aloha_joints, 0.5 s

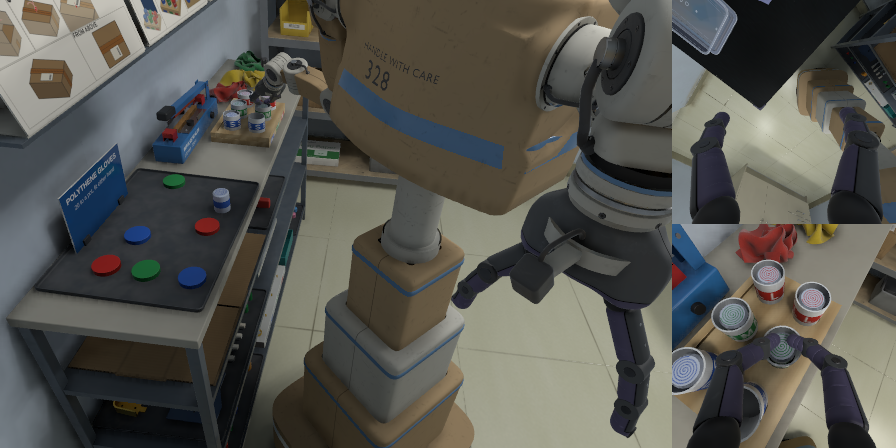R joints -20 6 90 89 -9 -51 121, -113 -771 91, -17 -68 -71, -97 24 0, 7, tips 0 -13 146, 0 11 146. L joints -19 147 18 107 -58 45 -130, 348 397 418, 0 0 -100, 0 -100 0, 126, tips 0 75 146, 0 -74 147. Torso joints 660. Base. Camera 638 462 722, -53 -58 -62, -77 63 6
[-0.339, 2.559, 0.314, 1.862, -1.007, 0.789, -2.268, 1.00, 0.000, 0.075, 0.146, 0.000, -0.074, 0.147, -0.356, 0.110, 1.579, 1.549, -0.151, -0.896, 2.108, 0.05, 0.000, -0.013, 0.146, 0.000, 0.011, 0.146, 0.660, 0.000, 0.000, 0.000]

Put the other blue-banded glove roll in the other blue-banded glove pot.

[-0.339, 2.559, 0.314, 1.862, -1.007, 0.789, -2.268, 1.00, 0.000, 0.075, 0.146, 0.000, -0.074, 0.147, -0.353, 0.112, 1.601, 1.588, -0.179, -0.937, 2.114, 0.05, 0.000, -0.012, 0.147, 0.000, 0.011, 0.146, 0.660, 0.000, 0.000, 0.000]
